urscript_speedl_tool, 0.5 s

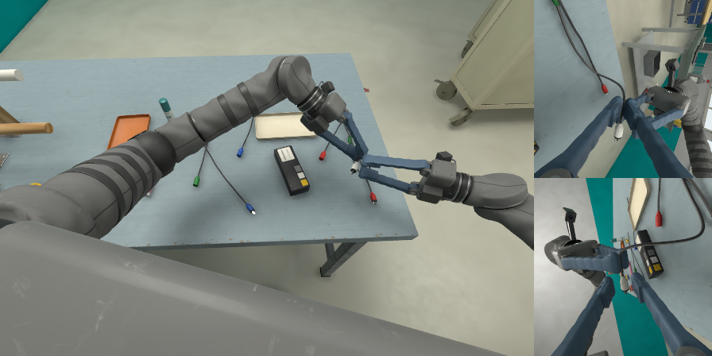R 237 483 330, -90 18 41, 16 98 -8, 28. L 227 485 373, 72 58 -38, 50 -81 -30, 2. Camera 612, 0 85 53, 100 0 0

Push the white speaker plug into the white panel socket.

speedl(in_tool([-0.002, 0.002, 0.046, -0.21, 0.17, 0.01]), a=5) # right
rq_move(215) # right
speedl(in_tool([0.000, 0.000, 0.000, 0.00, 0.00, 0.00]), a=5) # left
rq_move(255) # left
